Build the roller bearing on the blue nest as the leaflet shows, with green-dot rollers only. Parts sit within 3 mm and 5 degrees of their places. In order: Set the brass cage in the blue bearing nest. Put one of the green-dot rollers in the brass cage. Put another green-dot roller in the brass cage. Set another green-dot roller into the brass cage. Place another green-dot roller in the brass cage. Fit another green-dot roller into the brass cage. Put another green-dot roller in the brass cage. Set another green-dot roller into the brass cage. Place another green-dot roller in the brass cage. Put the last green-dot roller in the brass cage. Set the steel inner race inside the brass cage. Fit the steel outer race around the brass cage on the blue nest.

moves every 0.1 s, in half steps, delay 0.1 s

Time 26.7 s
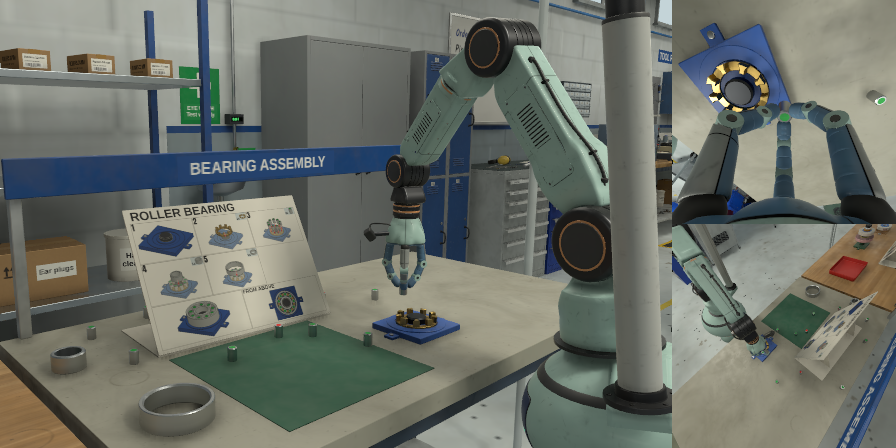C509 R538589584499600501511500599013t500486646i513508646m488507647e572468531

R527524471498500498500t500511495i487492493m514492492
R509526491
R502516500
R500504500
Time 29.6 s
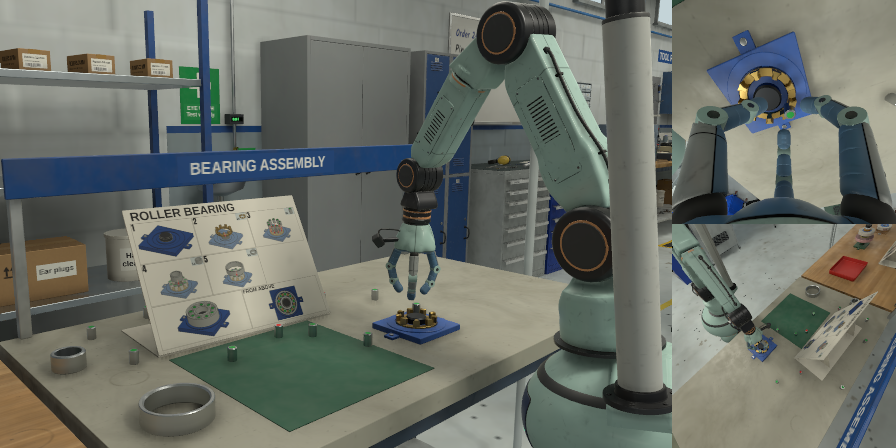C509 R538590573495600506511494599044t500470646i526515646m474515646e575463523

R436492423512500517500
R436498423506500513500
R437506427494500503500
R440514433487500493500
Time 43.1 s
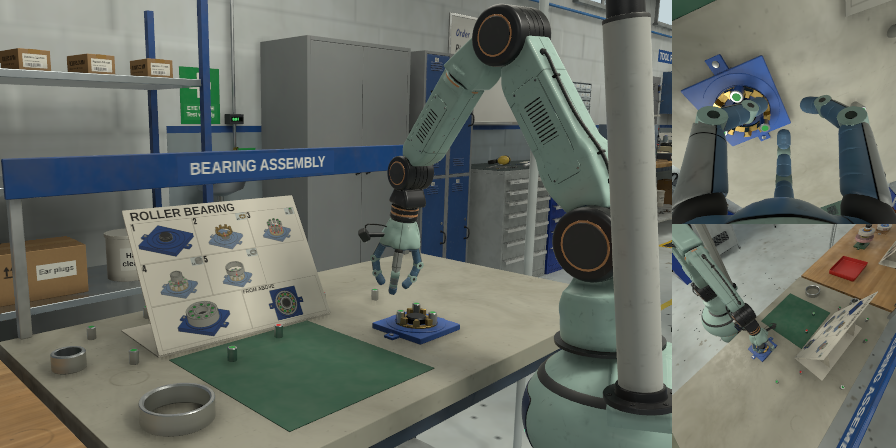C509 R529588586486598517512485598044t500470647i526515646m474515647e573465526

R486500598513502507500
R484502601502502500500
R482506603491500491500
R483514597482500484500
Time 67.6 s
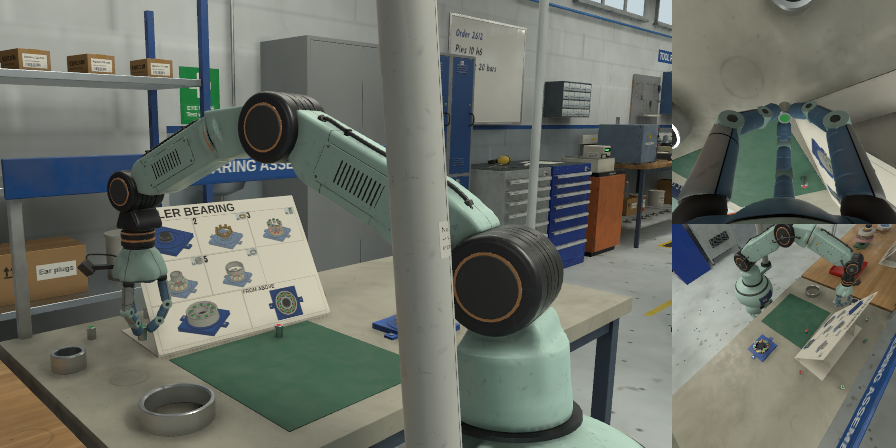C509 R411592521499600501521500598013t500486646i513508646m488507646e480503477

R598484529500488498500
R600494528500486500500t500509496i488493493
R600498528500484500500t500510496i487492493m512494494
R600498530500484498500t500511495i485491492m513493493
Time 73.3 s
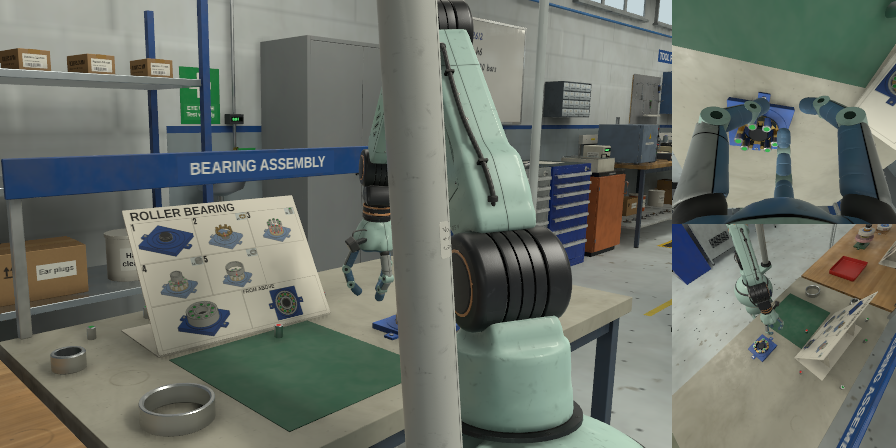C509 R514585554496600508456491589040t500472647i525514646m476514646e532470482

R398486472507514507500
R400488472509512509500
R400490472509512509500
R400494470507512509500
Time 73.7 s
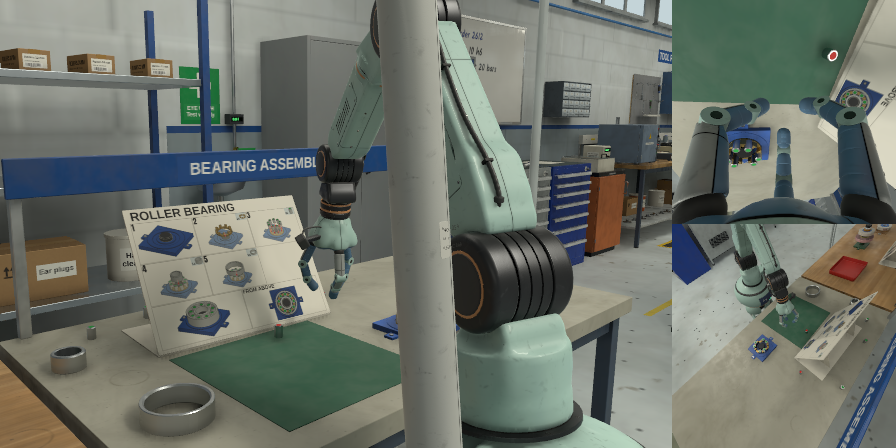C509 R492581548492598516466482592040t500472647i525514646m476514646e526467475

R400496470507512509500
R400496470507512509500
R400496470507512509500
R399496468507512509500
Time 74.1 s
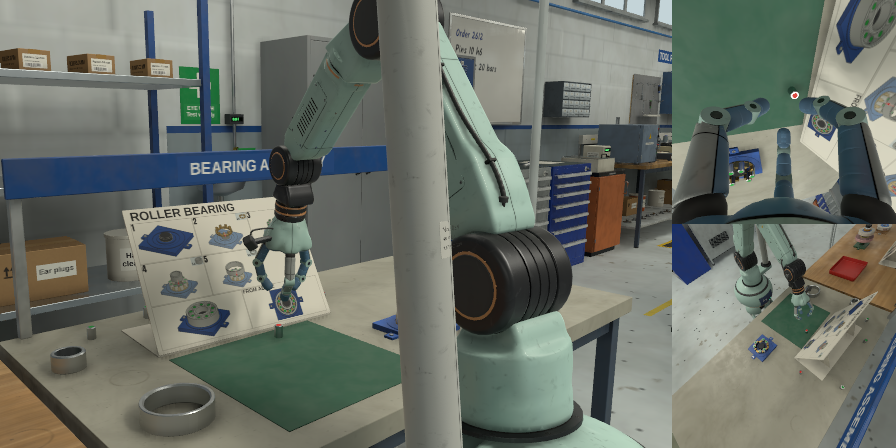C509 R469580541488597522476475594040t500472647i525514646m476514646e519467471

R399498468507512509500
R400498470505512509500
R400498470505512509500
R398500470507512509500
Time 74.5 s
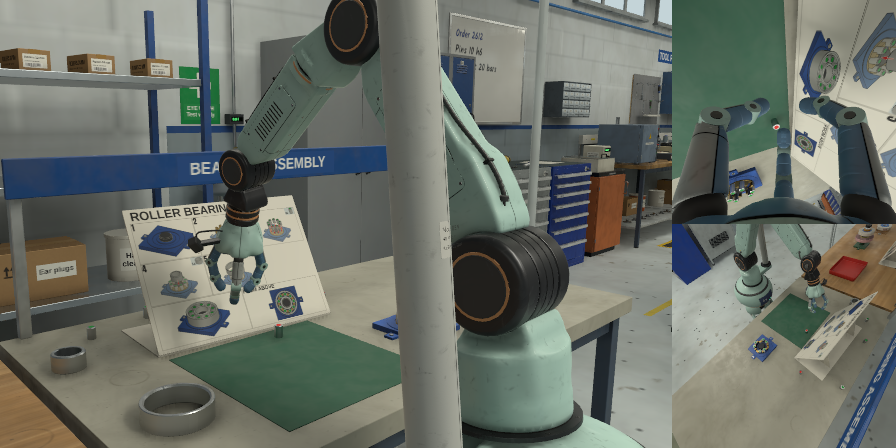C509 R444580533484594529489469594040t500472647i525514646m476514646e508471468

R396500472507512511500
R396500474505514511500
R399500478505514511500
R397502480507514511500
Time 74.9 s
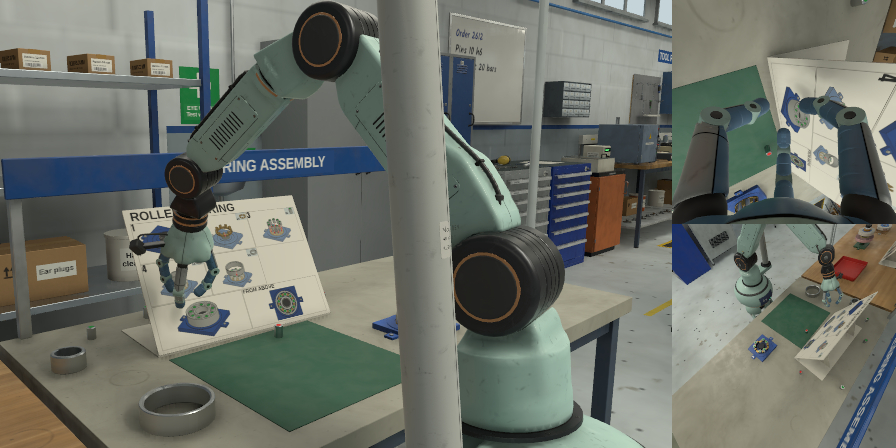C509 R421579527480592535501464593040t500472647i525514646m476514646e497477466

R395504484506514513500
R396506492506516515500
R398508504506518515500
R397514514506518517500
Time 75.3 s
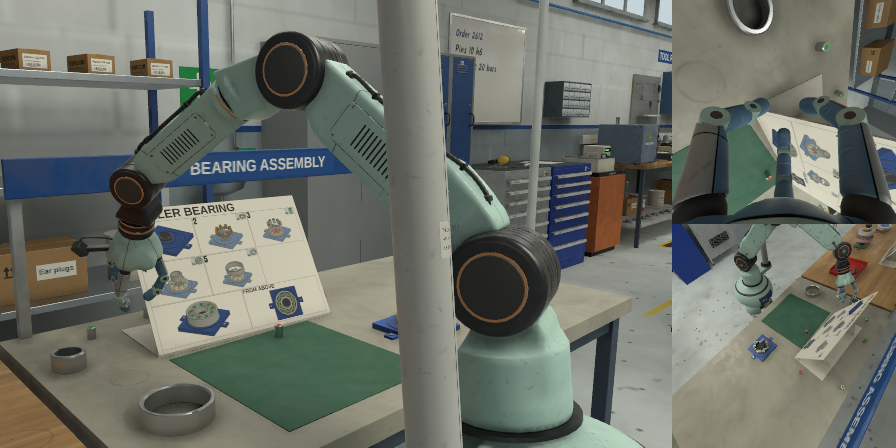C509 R400580525477588541515462591040t500472647i525514646m476514646e487485466

R407524531504518520500
R417532550503520522500
R439538562503520522500
R459544565502518520500
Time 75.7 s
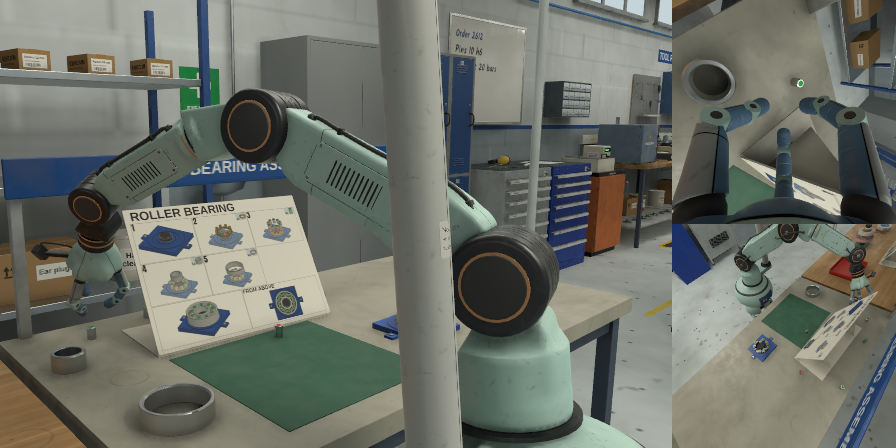C509 R381586532472584546533463587040t500472647i525514646m476514646e475503468

R477542561500514518500
R490538552500510516500
R497528539501506512500
R499520526501504508500
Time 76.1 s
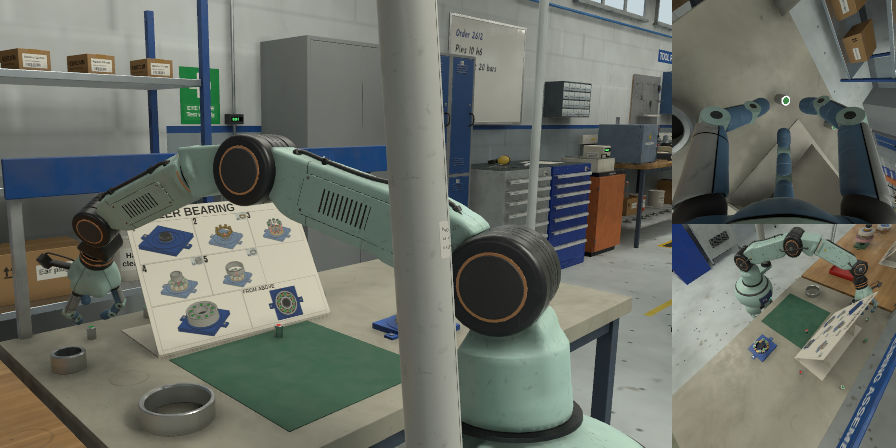C509 R376594544467580549546468583040t500472647i525514646m476514646e471518474

R500512514
hold
hold
R498504504t500501500
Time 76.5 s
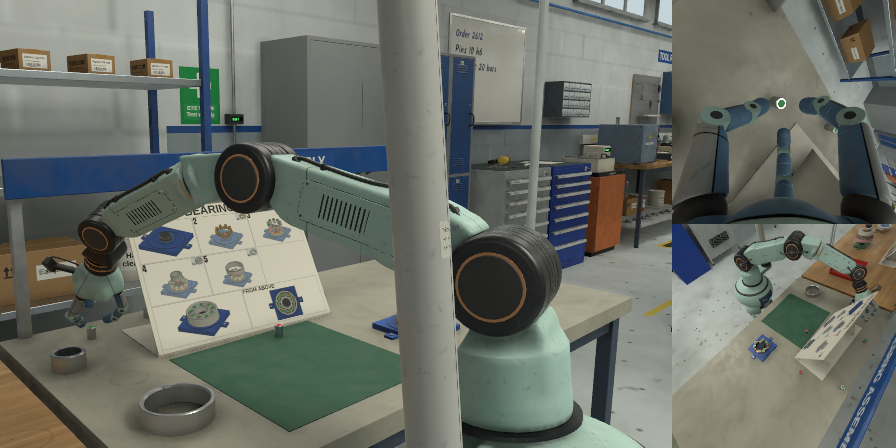C509 R376596547465579550548469582040t500472647i525514646m476514646e471521476

R490522515t500505500i496498500m504498500
R481540526500500502500
R486544522t500505500i496498500
R495534509t500505500i496498500m504498500
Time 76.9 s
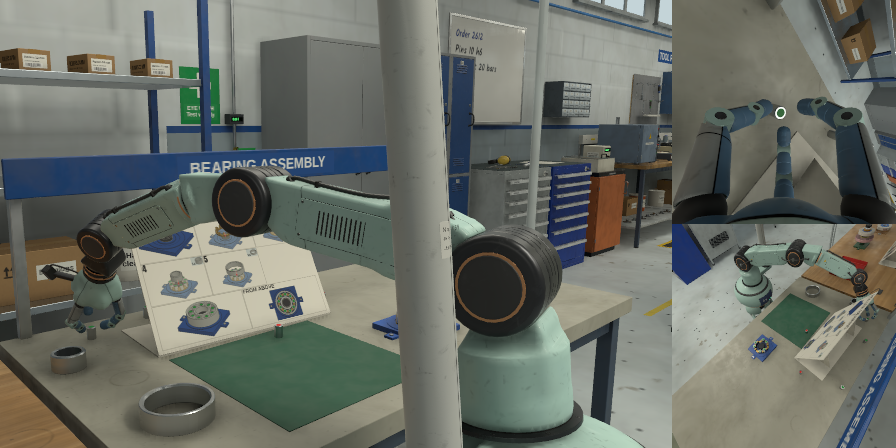C509 R373603551465579550548470582032t500477647i521513646m479512646e469533478

R500520500t500505500i496498500m504498500
R500510498t500505500i496498500
R500506500t500505500i496497500m504498500
Rt500505500i496497500m504498500
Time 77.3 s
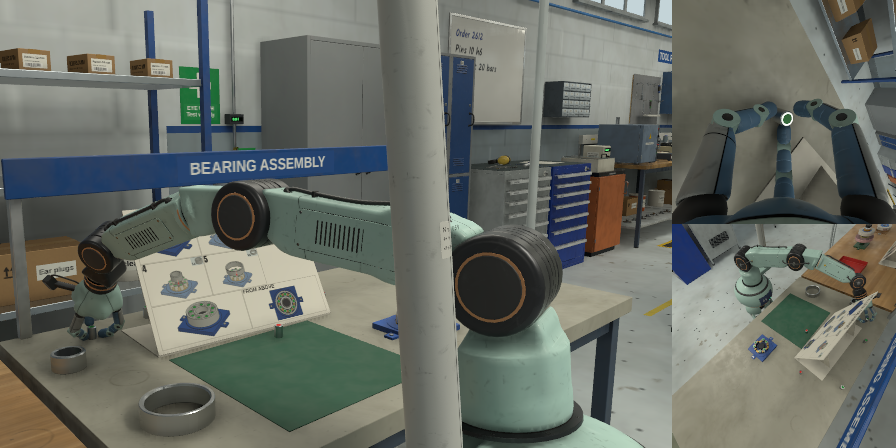C509 R373606551464579550548470582023t500483647i518511646m482510646e469535478

R500502500t500505500i496497500m504498500
Rt500501499i499499499m501499499
Rt500504498i494496497m506496497
Rt500508495i489494493m511493494
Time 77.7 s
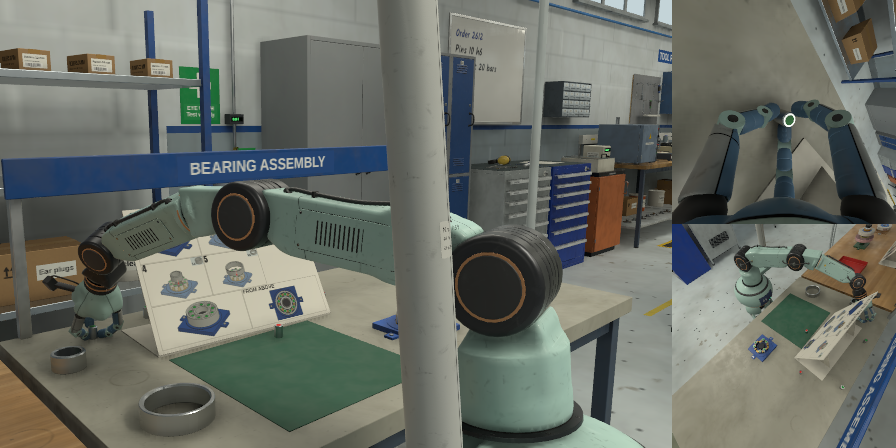C509 R373606551464579550548470582018t500485647i516509647m484510647e469535478

Rt500509496i489494494
Rt500507497i493497497m508494496
R500498500
R500490500t500506497
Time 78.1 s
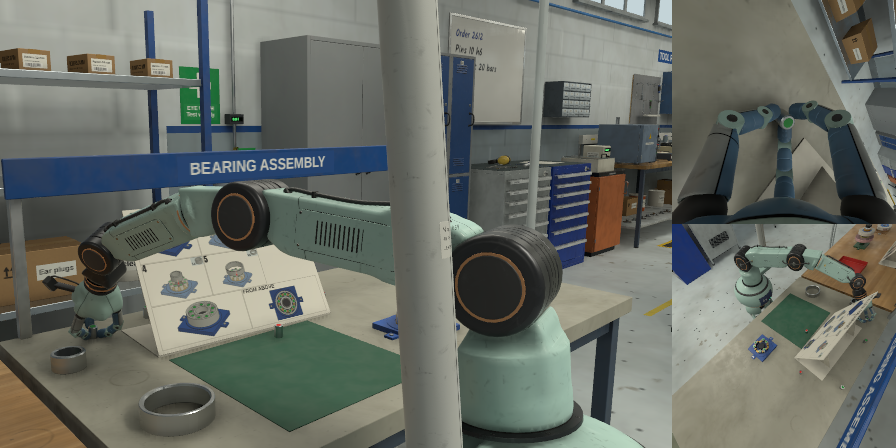C509 R373606551464579550548470582015t500487646i513508645m485509646e469535478

R500478498m508493495
R502464484500502498500
R508454467498504496500
R518446448496506497500
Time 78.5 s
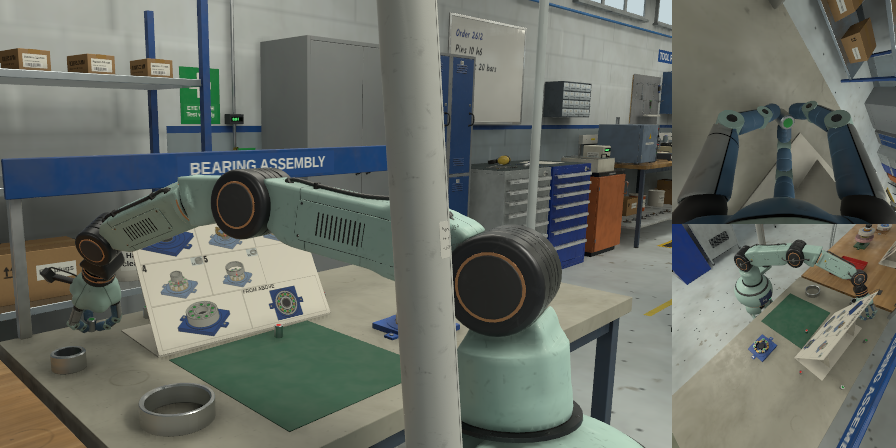C509 R374599547466580550549470582015t500486646i513508645m485509646e469526476

R528442434496506497500
R542442431493506495500t500508496i492496496m510492494
R556446433491508495500t500509495i491496495m512491493
R572454441492508497500t500510495
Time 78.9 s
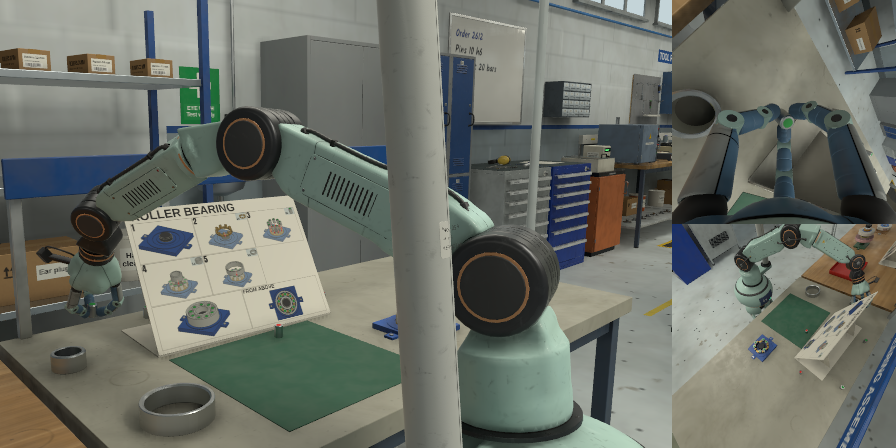C509 R381588534470582548552472581014t500487646i513507645m485509646e473509471

R583462452492506497500
R593472467491506495500
R601480482491508495500i492496497
R602488496491508495500
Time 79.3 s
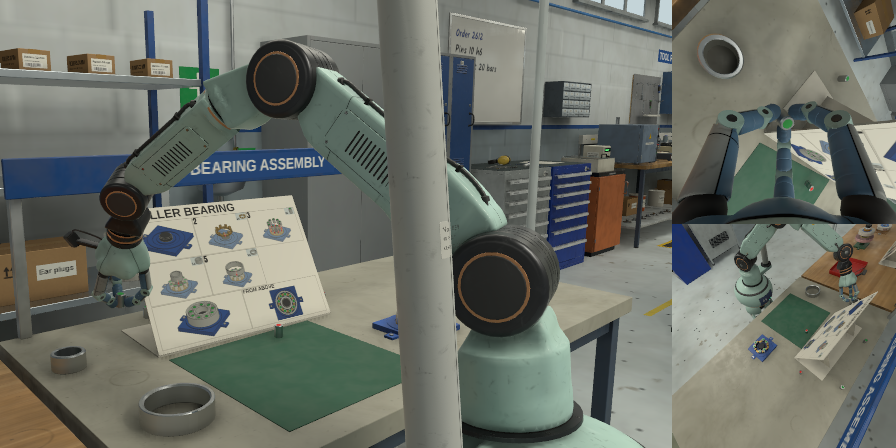C509 R400581525473585545555475580014t500487646i512508645m485509646e484488465

R605492506491506495500
R605496516492506497500
R604500524494506497500i492496496m513490493
R602504528493506495500
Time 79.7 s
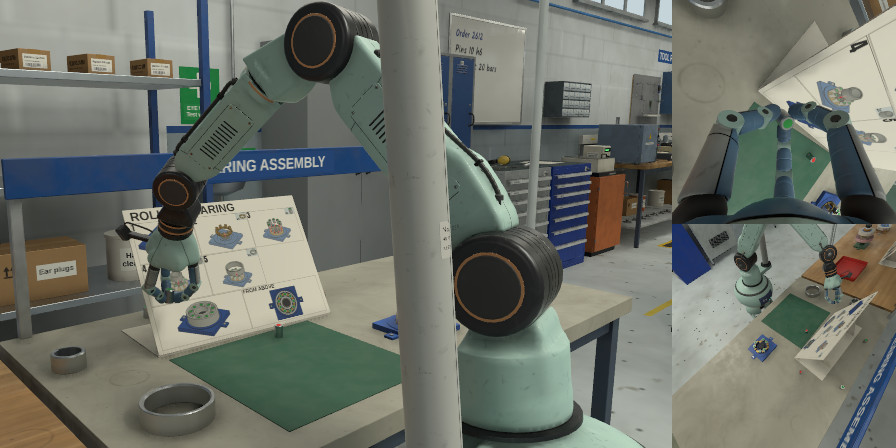C509 R425580528477588542558478578014t500487646i512508645m485509646e500474465

R600504530493506495500
R597504535494506497500
R597506537494506497500t499508497i493497497m511491493
R597508539494506497500t499507497i495497498m510491494
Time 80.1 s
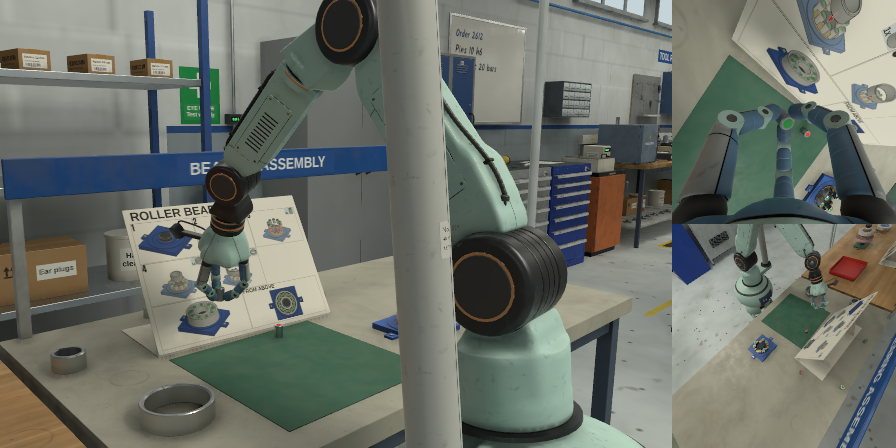C509 R445581534480590539561480577014t500487646i512508645m485509646e508470466

R595508539496506497500t499506497i497498498m509492494
R596510541496506497500t499506497
R594512541494506497500t499506497
R594512543494506497500t499507497
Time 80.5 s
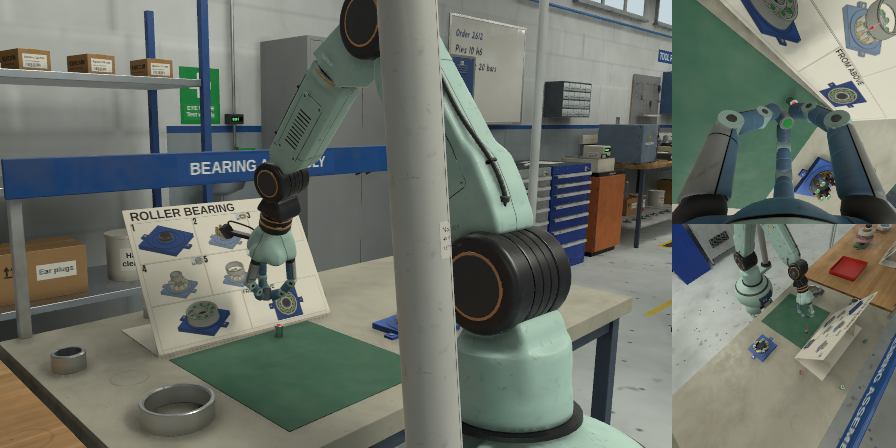C509 R469583544484592535564483575015t500486646i513507645m485508646e518467471

R594514543495504495500
R594518541495504495500
R594522541496506497500t499507497i496499499
R591528539496508497500t499507496m510492494
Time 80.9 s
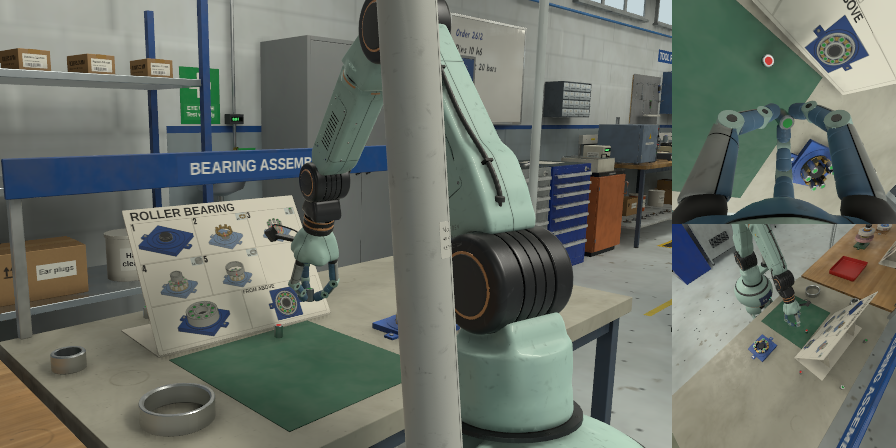C509 R487587553487594532566484574015t500486646i513507645m485508646e522468475

R587532536495506495500t499507497i497499499
R576538531495506495500t499507496i496498498
R564540527496506497500t499507497
R545540519498504498500t499507497
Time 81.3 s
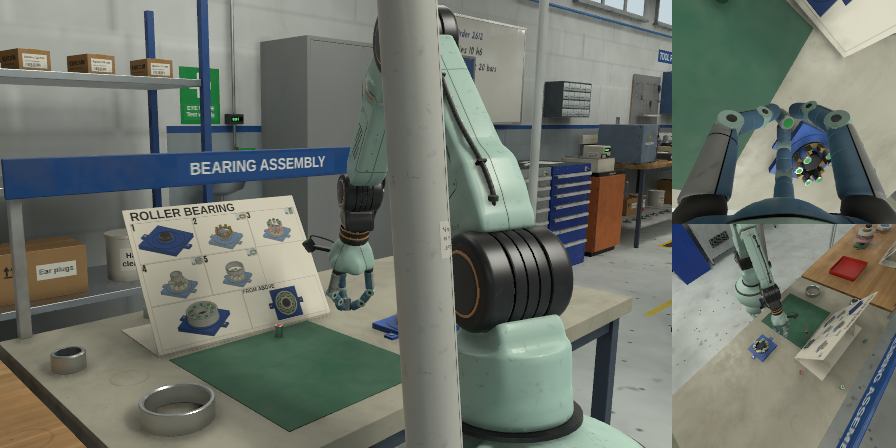C509 R505595560491595528569485571015t500486646i513508646m485508646e527472483

R527538511500504498500t499507497i497499499
R513532505500502498500t499507497
R502526502
R500522500
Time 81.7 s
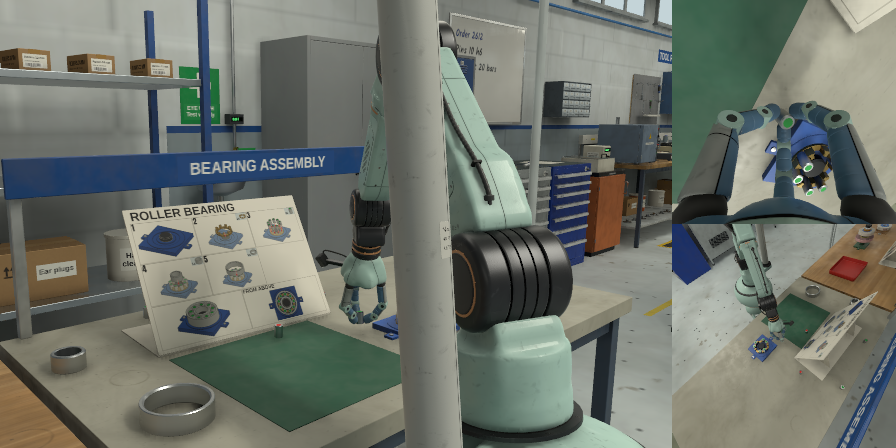C509 R510603563493596528570485570015t500486646i513508646m485508646e528477490

R500516500
R500512500
R500508500
hold
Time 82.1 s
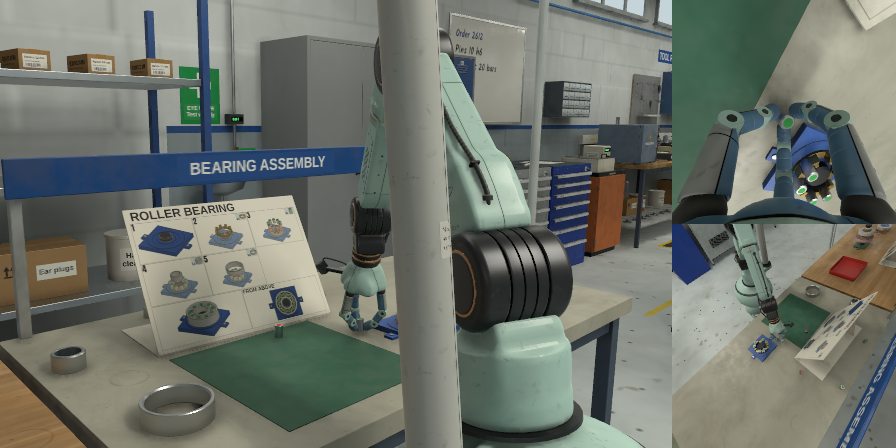C509 R510606563493596528570485570015t500486646i513508646m485508646e527478492

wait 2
R500502498t500503498i498499499m505496497
Rt500501500i499500500m501500500
Rt500498500i502501500m498501500
Rt500496500i504502500m497502500
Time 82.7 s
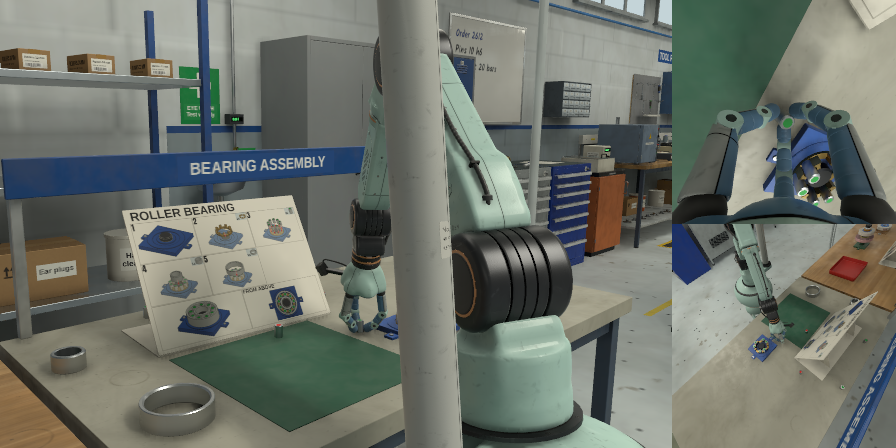C509 R510606563493596528570485570016t500486646i514508646m484509646e527479492

Rt500487500i510506500m491505500
Rt500486500i511506500m489506500
Rm493504500
R500498500m497502500
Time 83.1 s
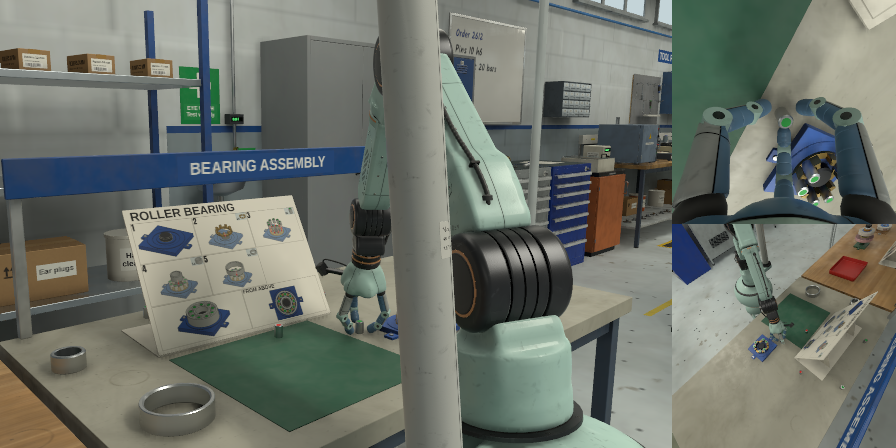C509 R510606563493596528570485570041t500472646i524514646m475515646e527479492

R500488500
R500478500i501501501
R500466500
R500460502
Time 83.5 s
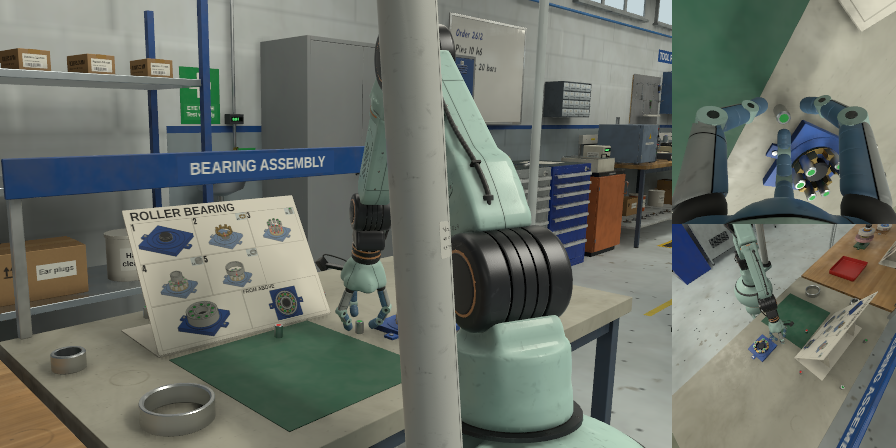C509 R510603563493596528570485570043t500470646i526515646m474515646e528477491

R500464500
R500474500
R500486500
hold
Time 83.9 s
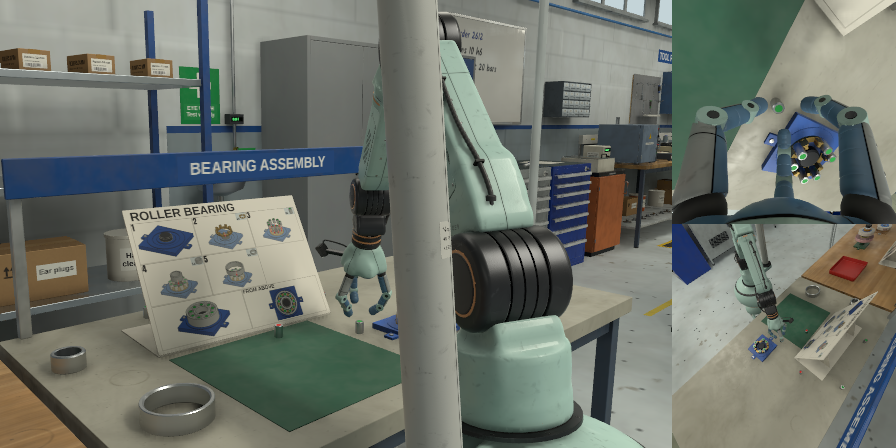C509 R510596563493596528570485570044t500470646i526515647m474515646e529473487

hold
R500500502496494498500
R500500502491486495500
R500500502487482491500
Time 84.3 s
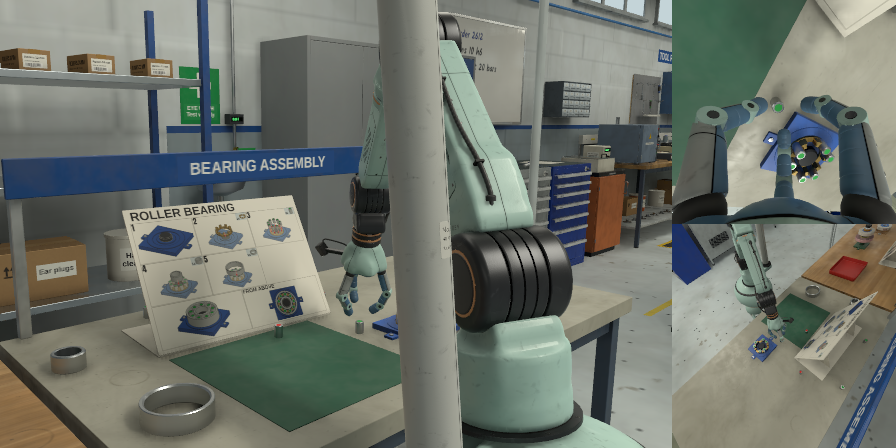C509 R510596563493596526567486573044t500470646i526515647m474515646e529474487

R500500502485480492500
R500500502483476492500
R500500502483474492500
R500500502483474492500
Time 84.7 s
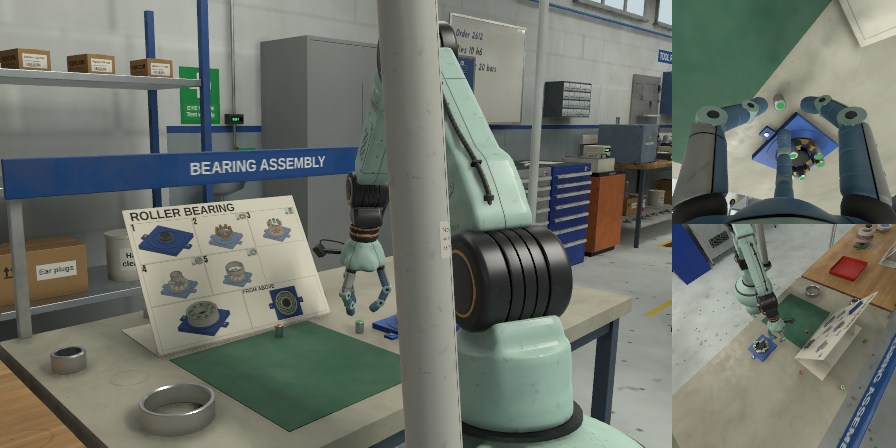C509 R510596563496599513553491584044t500470646i526515647m475515646e528476490

R500500502483476494500
R500502500485480496500
R500500502490484497500
R500500502494492499500
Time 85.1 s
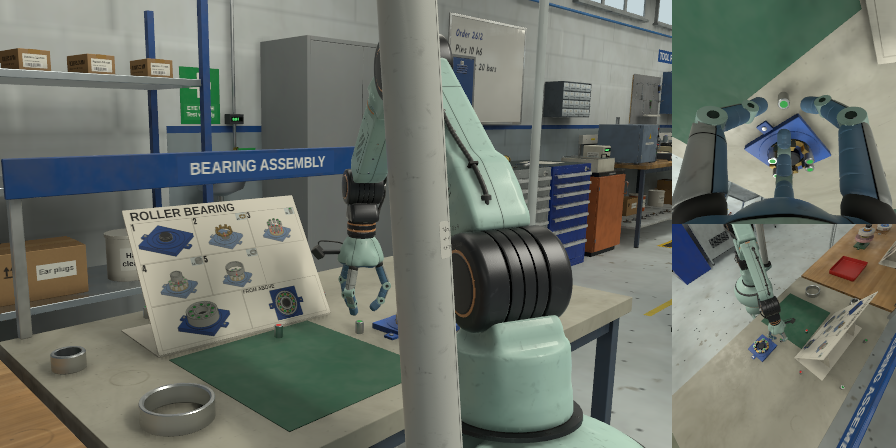C509 R510596563499600501538499593044t500470646i526515647m475515646e528480494

R500500500498498498500
hold
hold
R502518500t500504501i495497500m503498501
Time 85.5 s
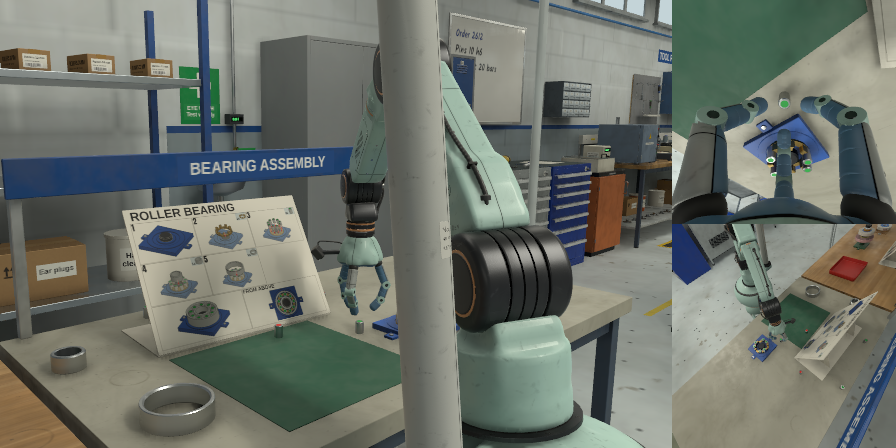C509 R510596563500600500536500593044t500470646i526515647m475515646e527481495

R502536500
R502538500t500504500i495497500m504498500
R500528500t500506500i495497500m505497500
R500518500t500506500i495497500m505497500
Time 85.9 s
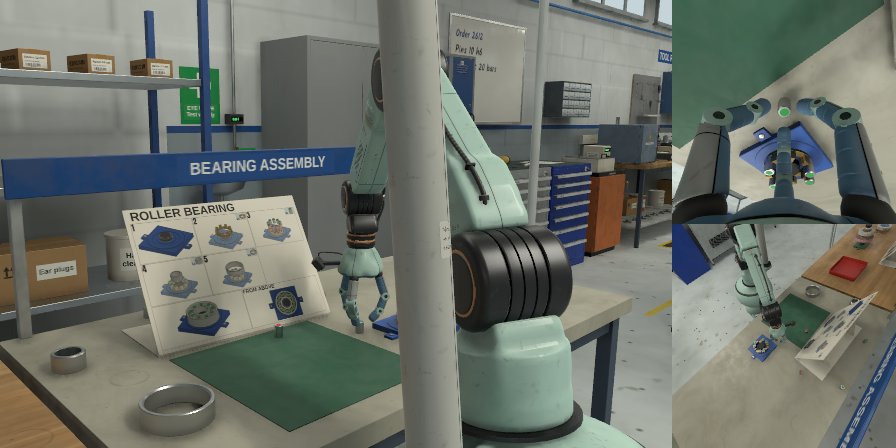C509 R511603563500600499536500593033t500475647i521512647m478513647e527485498

R500510500t500505500i495497500m505497500
R500504500t500506500i495497500m505497500
Rt500506500i495497500m505497500
Rt500506500i495497500m505497500
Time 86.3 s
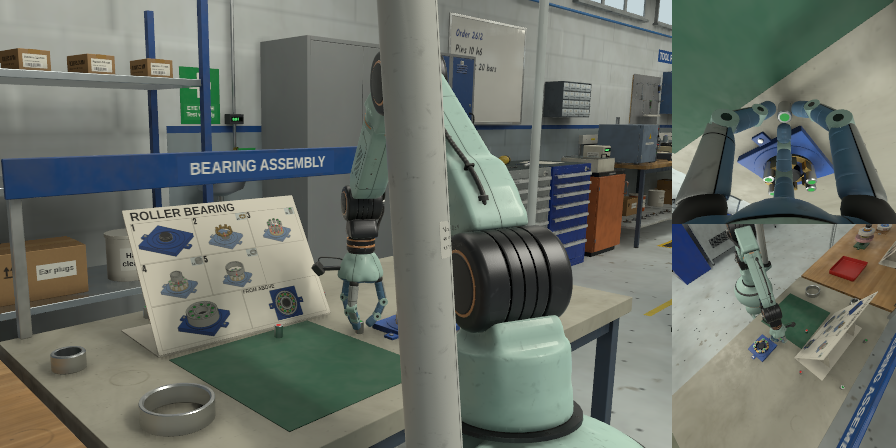C509 R511604563500600500536500593021t500482647i516509647m483510647e527485498

Rt500506500i495497500m505497500
Rt500501499i499499499m505497499
Rt500504498i495497497m504497498
R500498500t500508496i490494494m509495495
R500486500t500509496i488493494m510494494
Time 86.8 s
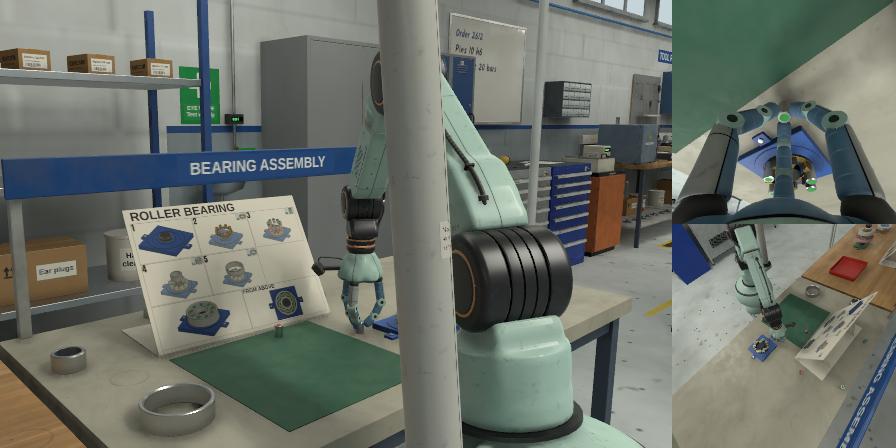C509 R511604563500600500536500593014t500485647i513508647m487508647e527485498

R502472502
R510452503500506500500
R523438507500512500500
R549444518500516500500
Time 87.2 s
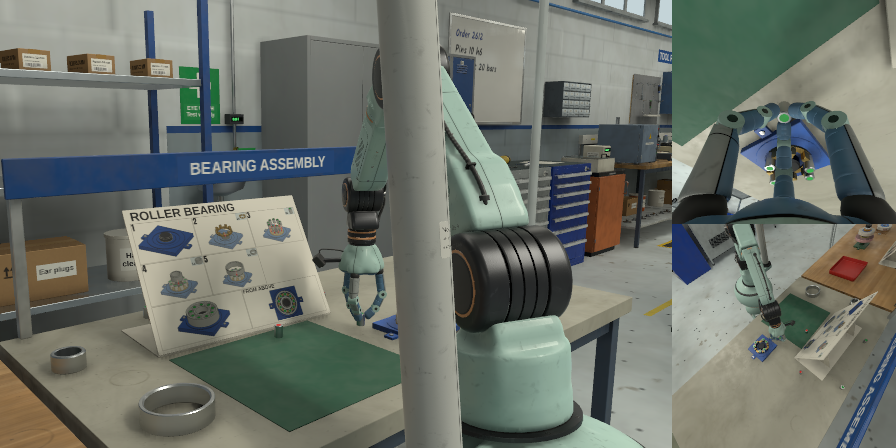C509 R512598563500600500538500593013t500486647i513507647m487507647e528482496

R574462525500520500500
R586482530500522500500
R590492532500522500500
R590500532500524500500
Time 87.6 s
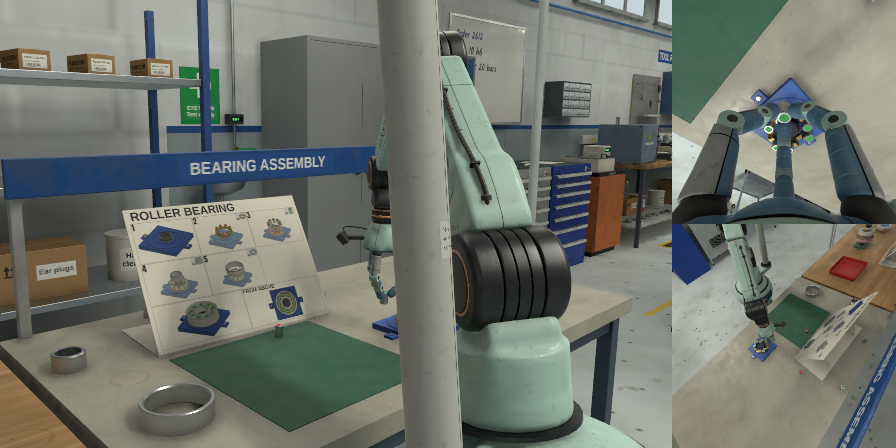C509 R526589568500600500551500586013t500486647i513507647m487507647e535480495

R586504530500524498500
R576512525500522498500
R559518521502520500500
R534520512502516500500
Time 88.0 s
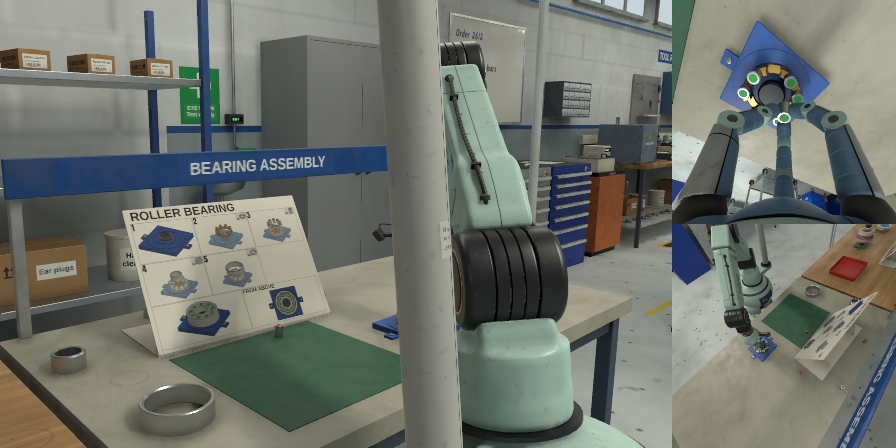C509 R547591575500600500567500575013t500486647i513507647m487507647e545484501

R510520503500514498500
R500514500500508498500
hold
hold
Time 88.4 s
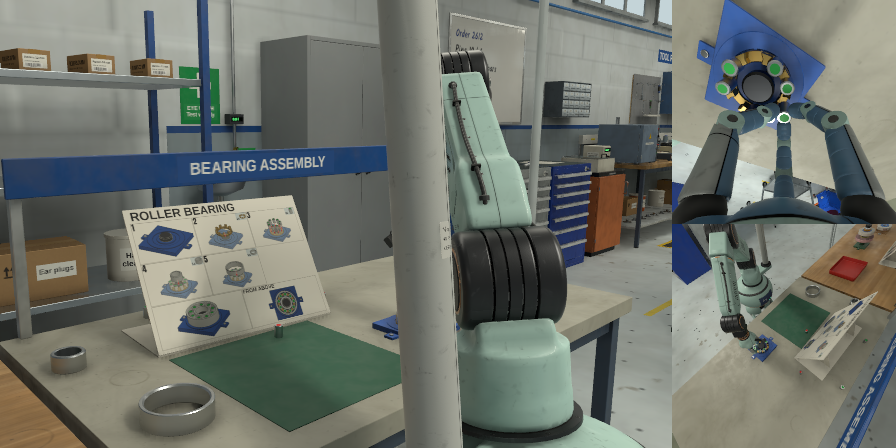C509 R549594576500600500572500569013t500486647i513507647m487507647e545486502

hold
R498504496
R498508496
R500514498
R500520500
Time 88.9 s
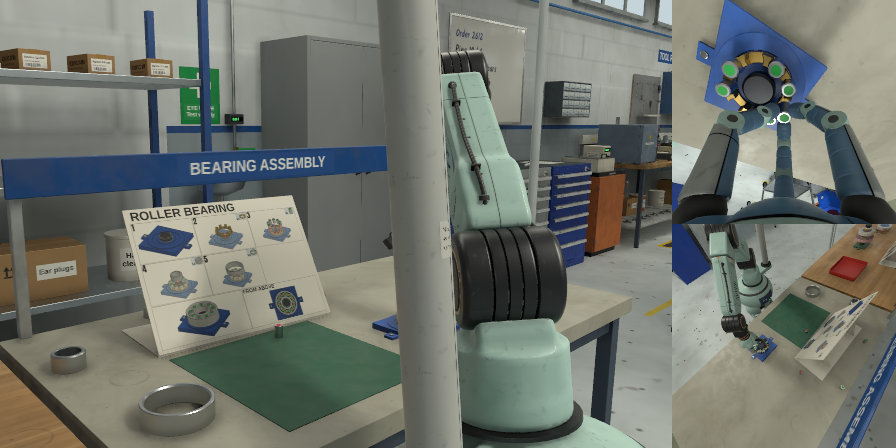C509 R549595576500600500572500569013t500486647i513507647m487507647e545486502

R500518500
R500514500
R500508500
hold
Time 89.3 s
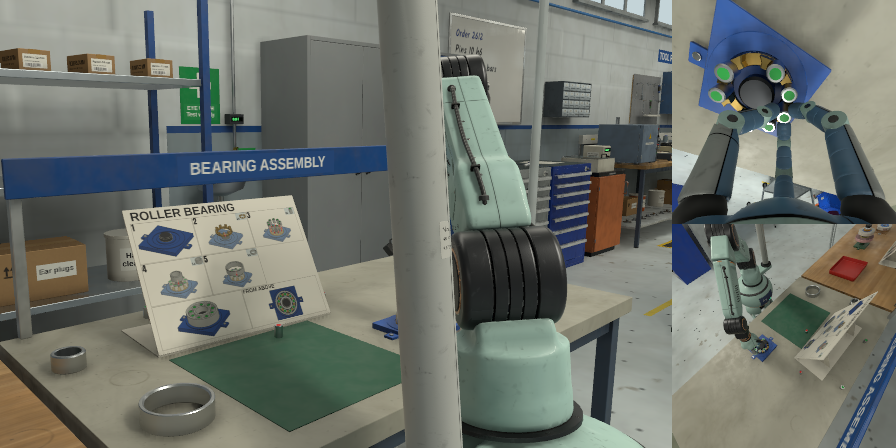C509 R549599576500600500572500569013t500486647i513507647m487507647e545488504

Ri490493495
hold
Rt500506497i493495496m507496496
R500502500t500502499i497498499m502499499
Rt500499500i501501500m499501500
Rt500497500i503502500m497502500
